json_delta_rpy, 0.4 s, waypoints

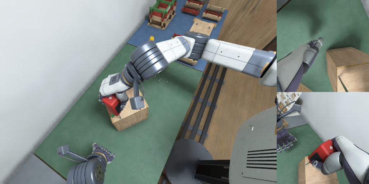R 550 61 347, -1 11 -99, 91 40 4, 32, tips 31 25 123, 19 76 125, 4 68 125, -12 67 122, -27 69 109. L 543 155 199, 10 -88 -46, -19 -47 86, 29, tips 56 -104 74, 27 -143 97, 4 -153 102, -18 -145 97, -39 -120 88. Base. Camera 376 175 773, 26 -40 -88, -87 -49 -3

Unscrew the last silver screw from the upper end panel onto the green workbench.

{"right": {"position": {"x": -0.3, "y": -0.2, "z": -17.1}, "rotation": {"roll": -0.1, "pitch": 0.2, "yaw": 0.0}, "grip": 0.15, "thumb": {"thumb_x": -5.5, "thumb_y": 35.0, "thumb_z": -14.1}, "index": {"index_x": 0.6, "index_y": -23.0, "index_z": -5.9}, "middle": {"middle_x": 0.6, "middle_y": -12.4, "middle_z": -4.3}, "ring": {"ring_x": 0.0, "ring_y": 0.3, "ring_z": 0.0}, "little": {"little_x": 0.0, "little_y": -0.2, "little_z": 0.0}}, "left": {"position": {"x": -0.2, "y": -0.2, "z": 0.3}, "rotation": {"roll": 0.2, "pitch": -0.2, "yaw": -0.4}, "thumb": {"thumb_x": -1.0, "thumb_y": -0.1, "thumb_z": 0.0}, "index": {"index_x": 0.1, "index_y": 0.3, "index_z": -0.3}, "middle": {"middle_x": 0.7, "middle_y": 0.1, "middle_z": 0.2}, "ring": {"ring_x": 0.3, "ring_y": 0.0, "ring_z": 0.7}, "little": {"little_x": -1.1, "little_y": -2.5, "little_z": -3.3}}, "base": {"forward": 0.2, "left": 0.0, "turn_left": 0.0}}
